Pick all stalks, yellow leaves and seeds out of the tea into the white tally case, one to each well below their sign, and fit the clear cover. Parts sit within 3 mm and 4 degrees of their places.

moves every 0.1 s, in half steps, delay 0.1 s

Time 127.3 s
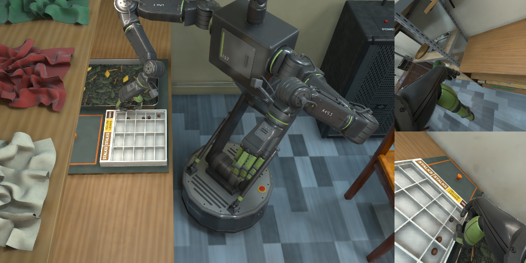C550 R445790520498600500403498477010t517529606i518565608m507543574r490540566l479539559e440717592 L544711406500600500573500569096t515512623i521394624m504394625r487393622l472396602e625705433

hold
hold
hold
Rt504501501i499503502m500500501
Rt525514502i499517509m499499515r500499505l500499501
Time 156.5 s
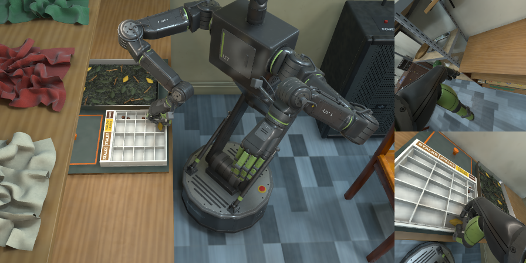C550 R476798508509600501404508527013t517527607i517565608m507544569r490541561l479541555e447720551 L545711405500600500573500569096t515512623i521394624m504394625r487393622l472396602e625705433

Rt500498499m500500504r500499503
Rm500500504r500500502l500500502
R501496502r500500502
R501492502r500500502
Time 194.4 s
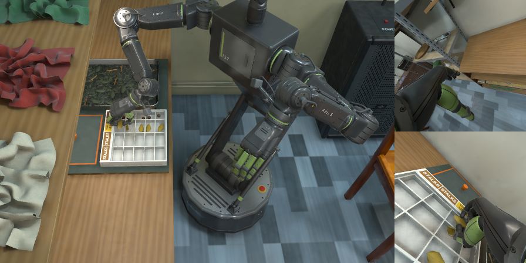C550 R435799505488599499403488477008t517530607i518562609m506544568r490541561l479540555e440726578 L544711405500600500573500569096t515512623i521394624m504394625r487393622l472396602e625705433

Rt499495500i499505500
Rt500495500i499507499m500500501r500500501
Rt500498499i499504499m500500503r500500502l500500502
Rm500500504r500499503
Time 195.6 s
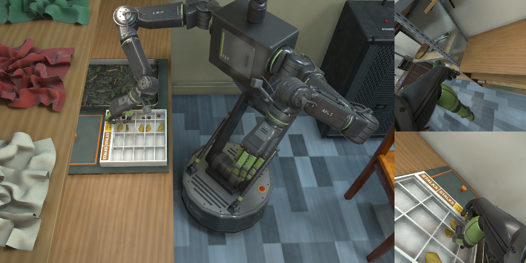C550 R435796505488599499403488477015t517526606i517568608m506543574r490540566l478539559e440724579 L544711405500600500573500569096t515512623i521394624m504394625r487393622l472396602e625705433

hold
hold
R509498505499500494500
R519498507501500488500
R526498508502500486500
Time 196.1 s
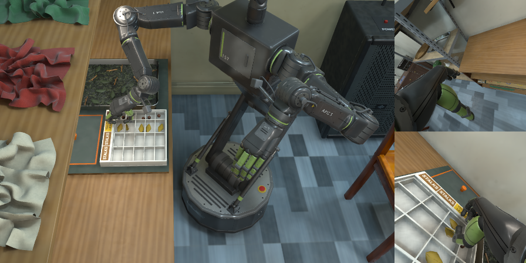C550 R437795505491600499403491477015t517526606i517568608m506543574r490540566l478539559e440724580 L544711405500600500573500569096t515512623i521394624m504394625r487393622l472396602e625705433

R530502508502500481500
R528504507502500481500
R523508507502500486500
R516510506500500491500
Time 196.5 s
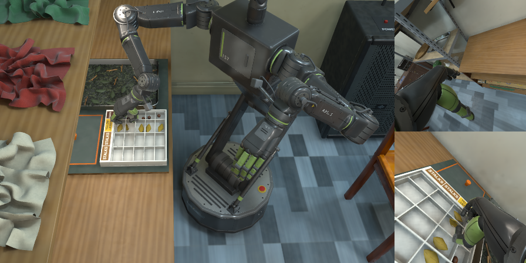C550 R443796506503600501403503477015t517526606i517568608m506543574r490540566l478539559e440724580 L544711405500600500573500569096t515512623i521394624m504394625r487393622l472396602e625705433

R509512505499500494500
R504510503
R499506503
R501502502
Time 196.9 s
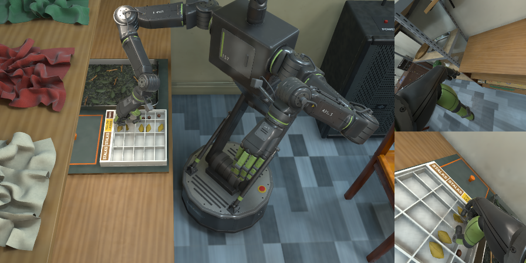C550 R445799507507600501403507477015t517526606i517568608m506543574r490540566l478539559e440725581 L544711405500600500573500569096t515512623i521394624m504394625r487393622l472396602e625705433

hold
R505500502
R508498503
R509496505
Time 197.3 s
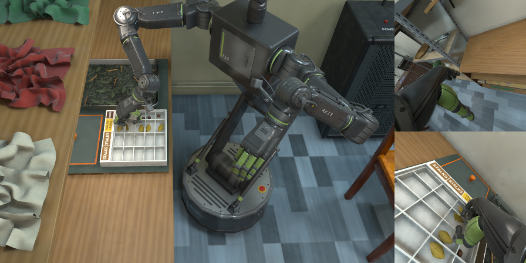C550 R446799506507600501403507477015t517526606i517568608m506543574r490540566l478539559e440725580 L544711405500600500573500569096t515512623i521394624m504394625r487393622l472396602e625705433

R510496502
R510496502
R512496503
R512498503
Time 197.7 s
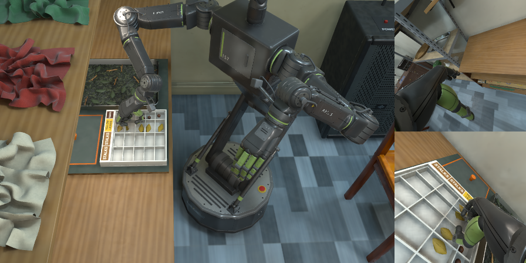C550 R448799507507600501403507478015t517526606i517568608m506543574r490540566l478539559e440726580 L544711405500600500573500569096t515512623i521394624m504394625r487393622l472396602e625705433

R512498503
R511494504
R509488505
R505482506
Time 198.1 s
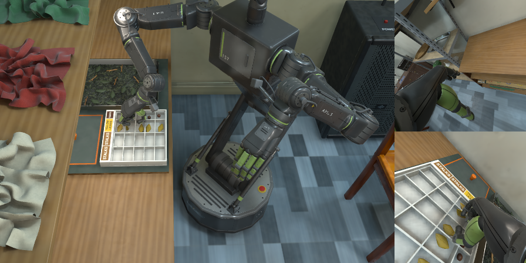C550 R450798507507600501403507477015t517526606i517568608m506543574r490540566l478539559e440725579 L544711405500600500573500569096t515512623i521394624m504394625r487393622l472396602e625705433

R503482507
R501486506
hold
hold
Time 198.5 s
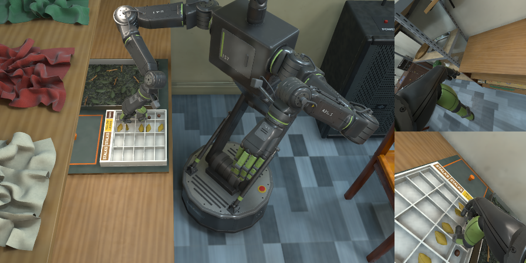C550 R451795508507600501403507477015t517526606i517568608m506543574r490540566l478539559e440724580 L545711405500600500573500569096t515512623i521394624m504394625r487393622l472396602e625705433

hold
R494502501
R488504499
R481504498
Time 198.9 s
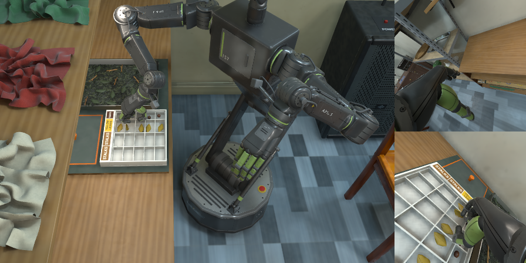C550 R449796507507600501403507477015t517526606i517568608m506543574r490540566l478539559e440724580 L544711405500600500573500569096t515512623i521394624m504394625r487393622l472396602e625705433

R477506498
R479508499
R485510501
R492510502
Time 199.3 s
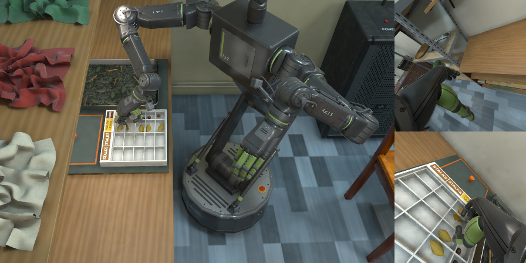C550 R445798506507600501403507477015t517526606i517568608m506543574r490540566l478539559e440725581 L544711405500600500573500569096t515512623i521394624m504394625r487393622l472396602e625705433

R496508502
R499506503
hold
R501500502
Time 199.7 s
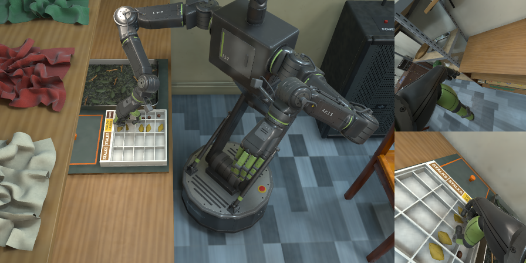C550 R445800506507600501403507477015t517526606i517568608m506543574r490540566l478539559e440726581 L544711405500600500573500569096t515512623i521394624m504394625r487393622l472396602e625705433

hold
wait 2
R504498503
R506498504
R506498504
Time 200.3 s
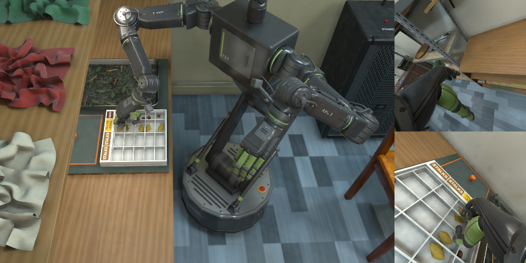C550 R445800506507600501403507477015t517526606i517568608m506543574r490540566l478539559e440726580 L544711405500600500573500569096t515512623i521394624m504394625r487393622l472396602e625705433

R506498504
R508498503
R510498502
R512498501
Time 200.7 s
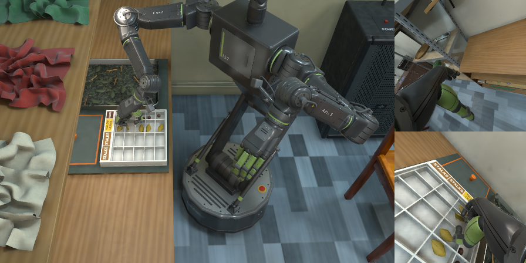C550 R447799507507600501403507477015t517526606i517568608m506543574r490540566l478539559e440726580 L544711405500600500573500569096t515512623i521394624m504394625r487393622l472396602e625705433

R512498501
R512498503
R511496504
R509492505
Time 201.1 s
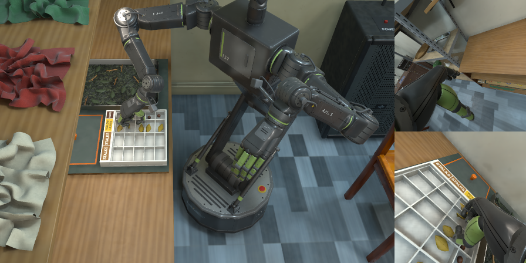C550 R449799507507600501403507477015t517526606i517568608m506543574r490540566l478539559e440726579 L544711405500600500573500569096t515512623i521394624m504394625r487393622l472396602e625705433

R509488505
R508482507
R503478507
R501484506
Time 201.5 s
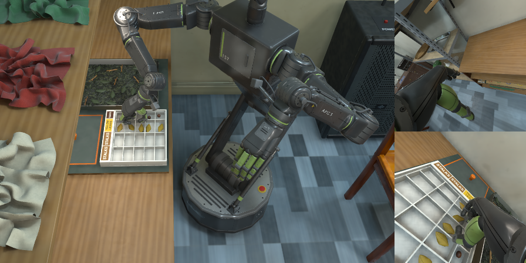C550 R451796508507600501403507477015t517526606i517568608m506543574r490540566l478539559e440725580 L544711405500600500573500569096t515512623i521394624m504394625r487393622l472396602e625705433

R499492503
hold
hold
R499494516500498500500t501505500i501495500
R494490534501494502500
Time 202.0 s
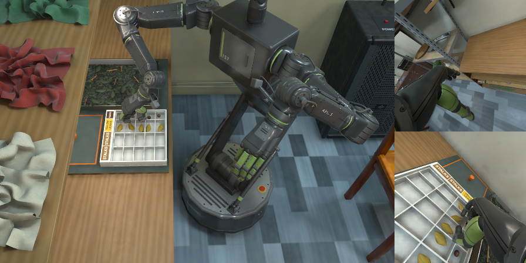C550 R450795509507600501403507477013t517527606i517567608m506543574r490540566l478539559e440724581 L544711405500600500573500569096t515512623i521394624m504394625r487393622l472396602e625705433

R487490561499490503500
R483490586499488503500t500502500i500498500
R480494607499484503500t500498500
R478498621498482505500t500502499i501495498m500500499r500500499l501500499
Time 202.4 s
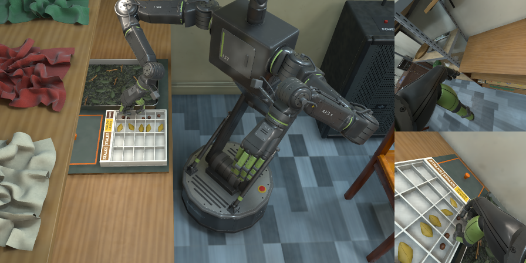C550 R447793522505600502405505470007t518531606i518563608m506543574r490540566l478539559e441722602 L544711405500600500573500569096t515512623i521394624m504394625r487393622l472396602e625705433

R480500629498482505500t500501500i500499500m499500500r500500501l501500500
R485500636499482503500t500504498i500496498m500500499r500500499l500500499
R492500637499482503500t500500501i499502501m500500501r500500501l500500501
R498500636497482504500e641486648
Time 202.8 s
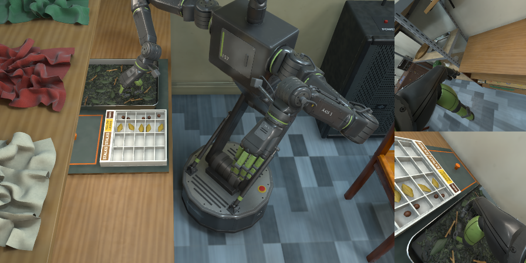C550 R443793550501600501410502456004t518533605i518560607m506543573r490540565l479539559e460719638 L544711406500600500573500569096t515512623i521394624m504394625r487393622l472396602e625705433

R503504623497484504500e645486617
R504506607497486504500e630486582
R503508576499490503500
R503510547501494502500
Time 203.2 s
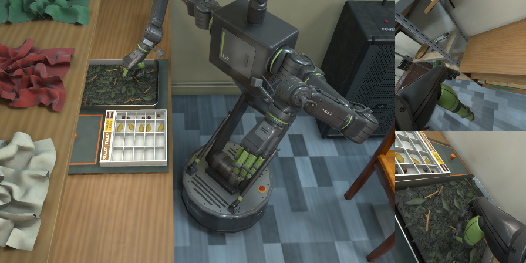C550 R443794575498600498416498446006t518532607i518562608m506543574r490540566l479539560e486716657 L545710406500600500573500569096t515512623i521394624m504394625r487393622l472396602e625705433

R501506521
hold
hold
hold
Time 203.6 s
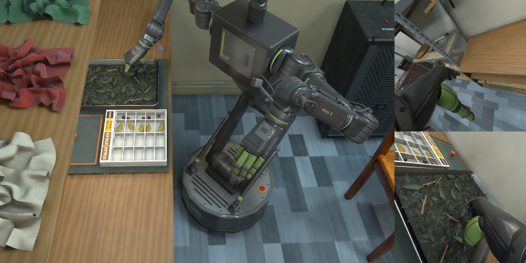C550 R443796579498600499417498445006t518532607i518562608m506543574r490540566l479539560e489715659 L544711406500600500573500569096t515512623i521394624m504394625r487393622l472396602e625705433

hold
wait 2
R502500499
hold
hold
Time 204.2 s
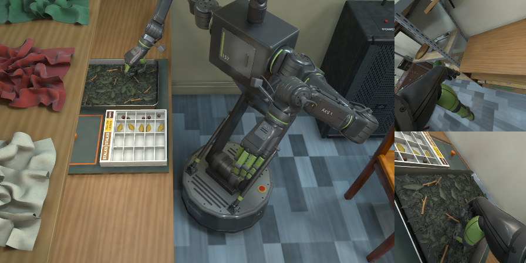C550 R444796579498600499417498445006t518532607i518562608m506543574r490540566l479539560e489715658 L544711406500600500573500569096t515512623i521394624m504394625r487393622l472396602e625705433

hold
R496510497
R492520497500502500500
R492526497
R492524497
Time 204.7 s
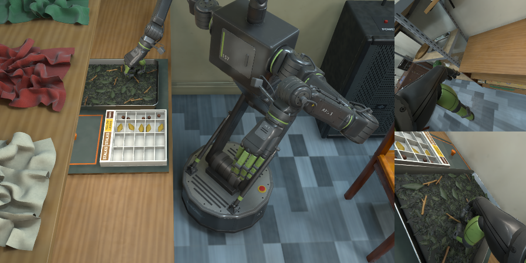C550 R442799579498600499416498445006t518532607i518562608m506543574r490540566l479539560e486717657 L544711406500600500573500569096t515512623i521394624m504394625r487393622l472396602e625705433

R496514500
R500502500
Ri500501500
hold
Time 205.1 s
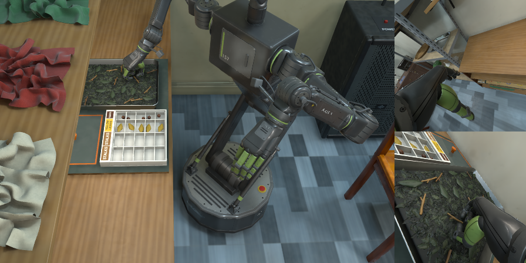C550 R442801579498600499416498445006t518532606i518562607m506543574r490540566l479539560e484717657 L544711406500600500573500569096t515512623i521394624m504394625r487393622l472396602e625705433

Rt500505500i501495500
hold
R500498500500502500500
Ri500495500
hold
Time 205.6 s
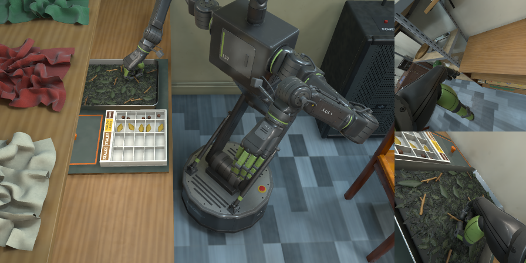C550 R442801579498600499416498446000t518537606i519556608m506543574r490540566l479539560e484717656 L544711406500600500573500569096t515512623i521394624m504394625r487393622l472396602e625705433

Rt500501500i500495500
Rt500502500
Rt500499499i500499499
Rt500501498i500498498m500500497r500500498l500500498
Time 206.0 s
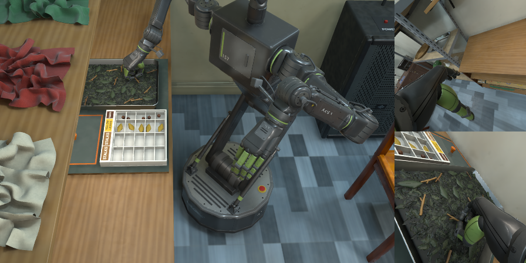C550 R442801578498600499416498446000t518537606i519554608m506543574r490540566l479539560e484717656 L544711406500600500573500569096t515512623i521394624m504394625r487393622l472396602e625705433

Rr500500497
Rt500503499i500497499m500500497l501500497
Rm500500497r500500497
Rm500500497r500500497l500500498
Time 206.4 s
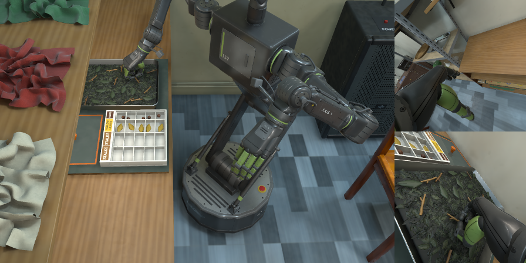C550 R442801578498600499416498446000t517537606i519553608m506543570r491540562l479539557e484717657 L544711406500600500573500569096t515512623i521394624m504394625r487393622l472396602e625705433

R500496500m500500497l500500498
R497476488503502501500m500500497r499501498l500501498
R492454470505506502500
R486446438510512502500
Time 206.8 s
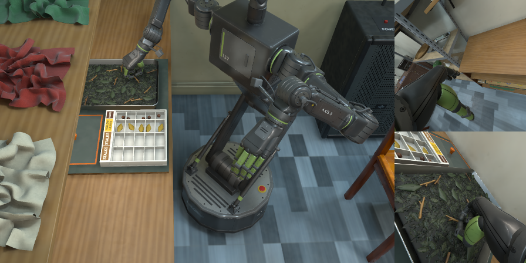C550 R441796576497600501415498448000t517537606i519553608m506544567r490540560l479540555e482717655 L544711406500600500573500569096t515512623i521394624m504394625r487393622l472396602e625705433

R483448408514516502500t501503499m500501499r500501499l500501499
R489466388517516503500
R498486379517516503500
R506498378517518503500
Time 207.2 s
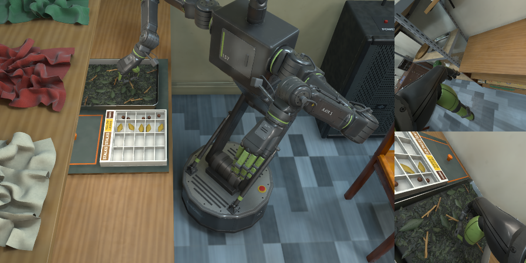C550 R439789553497599513409502458000t518537606i519553608m507544566r490541559l478541554e455720632 L544711406500600500573500569096t515512623i521394624m504394625r487393622l472396602e625705433

R523498376517518503500e403504307
R535496375516516501500e434502301
R548496373516518501500
R562498371519520502500
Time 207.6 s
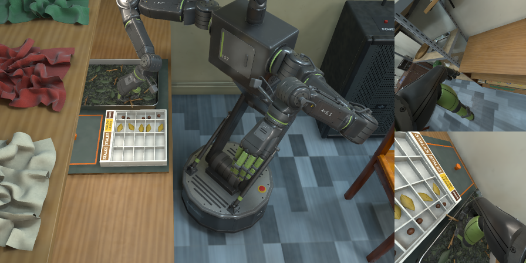C550 R445789526499597525404506472000t518537606i519553608m507544566r490541559l478541554e440721590 L544711406500600500573500569096t515512623i521394624m504394625r487393622l472396602e625705433

R575500378521520499500e522500295
R577500392521522497500e544470313
R574498414521522497500e559454341 Le500498500
R569498432521522497500e568456368
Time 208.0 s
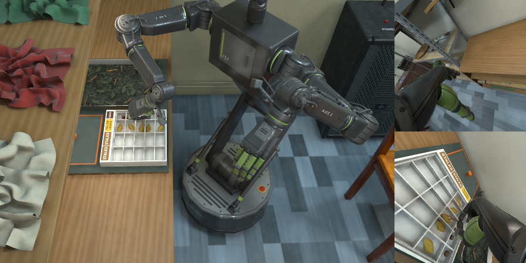C550 R462789503506591541401511490000t518537606i519553608m507544566r490541559l478541554e448716549 L544711405500600500573500569096t515512623i521394624m504394625r487393622l472396602e625705433

R564498448518520496500e565478398
R556498460515520495500e557496424
R544500472513516494500e547500445
R527500483509510496500e534498464
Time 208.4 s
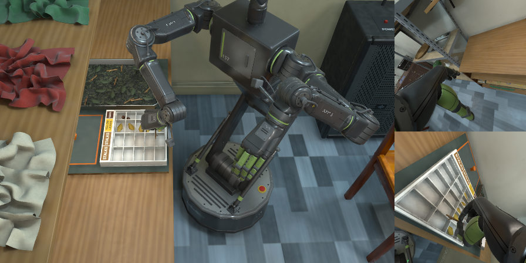C550 R475789494515585551401514506000t518537606i519553608m507544566r490541559l478541554e460713531 L545711405500600500573500569096t515512623i521394624m504394625r487393622l472396602e625704433

R514498493505506497500e521496479
R506498499
hold
hold
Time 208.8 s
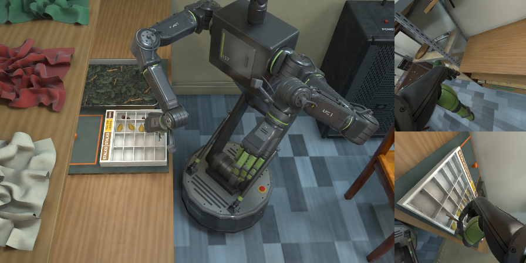C550 R477789492518583552402515510000t518537606i519553608m507544566r490541559l478541554e463713528 L544711406500600500573500569096t515512623i521394624m504394625r487393622l472396602e625705433

hold
hold
R500498504
R498498505
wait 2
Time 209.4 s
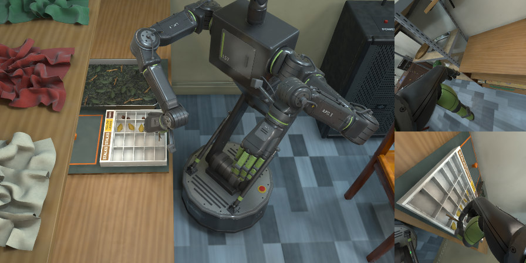C550 R476789493518583552402515509000t518537606i519553608m507544566r490541559l478541554e463713529 L545711405500600500573500569096t515512623i521394624m504394625r487393622l472396602e625705433

hold
R500502504
R500508504
R502518504
R501526502
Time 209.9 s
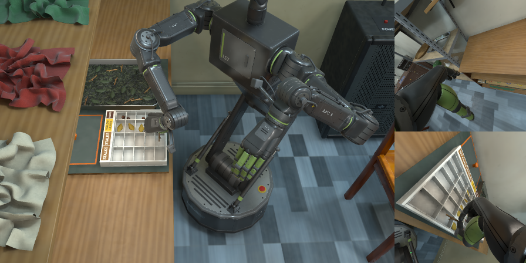C550 R476791493518583552402515509000t518537606i519553608m507544566r490541559l478541554e463714528 L545711405500600500573500569096t515512623i521394624m504394625r487393622l472396602e625705433

R501528502
R501526502
R502520504
R502512504
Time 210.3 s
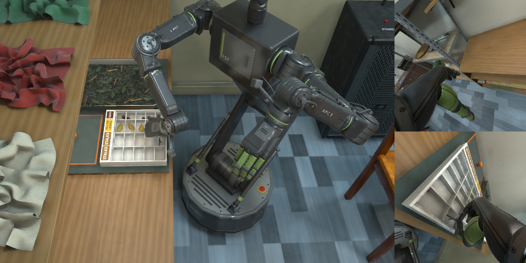C550 R477797493518583553402515509000t518537606i519553608m507544566r490541559l478541554e464718528 L545711405500600500573500569096t515512623i521394624m504394625r487393622l472396602e625705433

hold
R499500503
hold
hold
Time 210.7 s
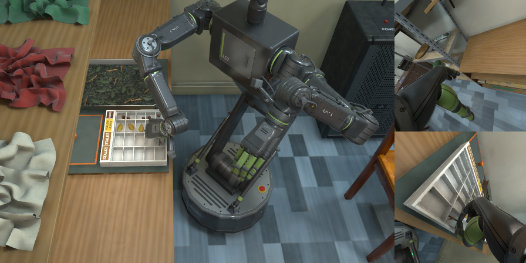C550 R477798493518583552402515509000t518537606i519553608m507544566r490541559l478541554e464718527 L545711405500600500573500569096t515512623i521394624m504394625r487393622l472396602e625705433

Rt501502499
Rt500501500i500499500
Rt500499500i500501500
Rt500497500i500504500
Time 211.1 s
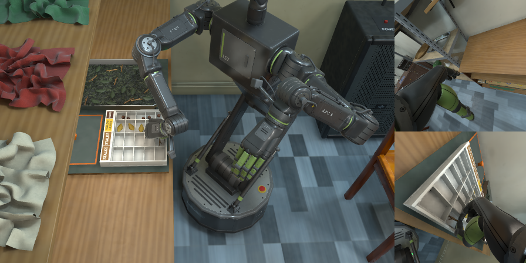C550 R477798493518583552402515509000t518537606i519553608m507544566r490541559l478541554e464718527 L545711405500600500573500569096t515512623i521394624m504394625r487393622l472396602e625705433

Rt500494500i499506500
Rt500495500i499508500m500500502r500500502l500500502
Rm500499505r500498503
Rm500500502r500498503l501498503
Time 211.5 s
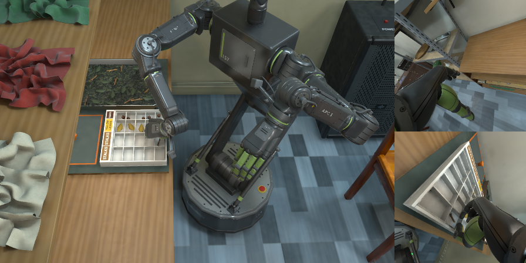C550 R477798493518583552402515509006t518531606i518561608m507544568r490541561l478541555e464718527 L545711405500600500573500569096t515512623i521394624m504394625r487393622l472396602e625705433

Rm500500505r500499503l501498503
Rm500500505l501499503
Rr500500502l500500502
R501494502
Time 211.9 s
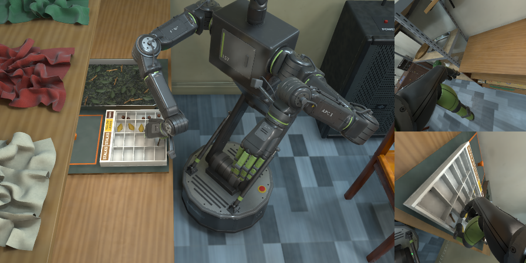C550 R477798493518583552402515509007t518531606i518562608m507544574r490539565l479539559e464718527 L545711405500600500573500569096t515512623i521394624m504394625r487393622l472396602e625705433

R501490502r500501501l500500501
R501484502r500501501
R498482505
R488484517497502499500
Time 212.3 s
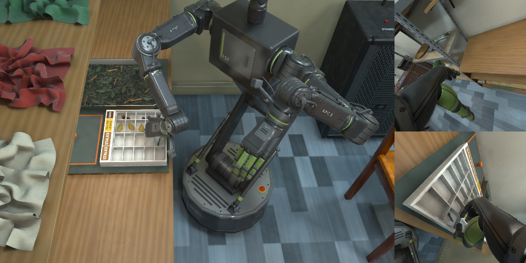C550 R477796493518583552402515509007t518531606i518562608m507544574r490540566l479539560e464717528 L545711405500600500573500569096t515512623i521394624m504394625r487393622l472396602e625705433

R477488531494506501500
R458490551491508504500
R439492571487512506500
R425494589486514507500
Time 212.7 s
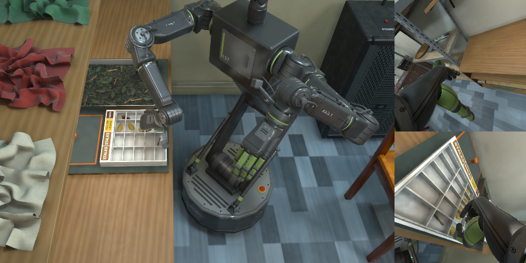C550 R468794502518587545402513515007t518531606i518562608m507544574r490540566l479539560e454713539 L545711405500600500573500569096t515512623i521394624m504394625r487393622l472396602e625705433

R418496597484516508500
R416496602484518508500
R417496600485516510500
R417498600485516511500
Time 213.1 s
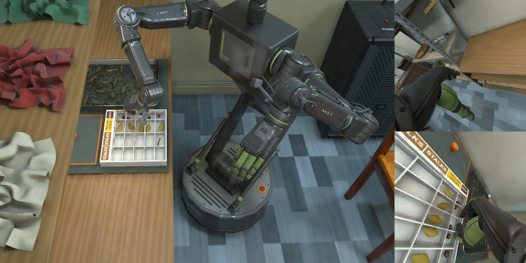C550 R449794523517593532404509525007t518531606i518562608m507544574r490540566l479539560e442709565 L544711406500600500573500569096t515512623i521394624m504394625r487393622l472396602e625705433

R419498599485518511500
R417498600485518511500
R417498600485516511500e501514632
R419498599485516511500e512524632
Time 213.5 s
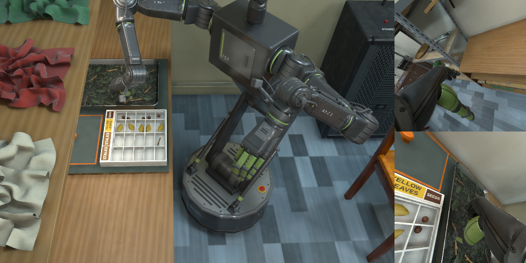C550 R430794544513597519407505537007t518531606i518562608m507544574r490540566l479539560e440709593 L544711405500600500573500569096t515512623i521394624m504394625r487393622l472396602e625705433

R419500599486516513500e523530622
R417498600487518515500
R420500598487518515500
R427500588486514513500
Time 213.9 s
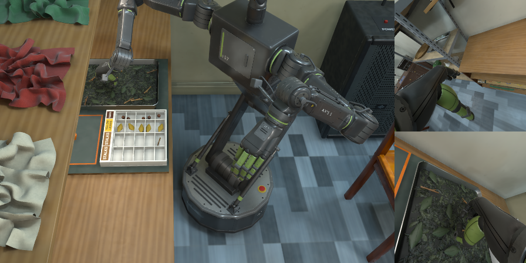C550 R412794564505600507412501548007t518531606i518562608m507544574r490540566l479539560e446714618 L544711406500600500573500569096t515512623i521394624m504394625r487393622l472396602e625705433

R435506578490512511500
R453508555494510510500
R472508533496506506500
R488504517497504504500
